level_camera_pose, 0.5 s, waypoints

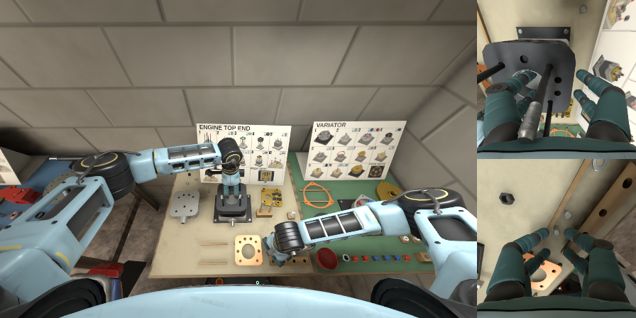R 139 698 104, 0 100 0, 51 0 -86, 21, tips 18 -18 131, 19 19 131, -19 19 131, -19 -18 131. L -27 592 313, 0 100 -4, -1 4 100, 57, tips 18 36 131, 19 -37 131, -19 -37 131, -19 37 131. Base. Head 0 52. Camera 1526, 0 79 62, 100 0 0
R535675276500600500551500414021t500500500i500500500m500500500r500500500 L493648328500600496499504600057t500500500i500500500m500500500r500500500 B500500500 E500500

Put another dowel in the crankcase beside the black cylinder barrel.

R535675276501600501551500414000t500511500i500492500m500492500r500510500 Li500499500
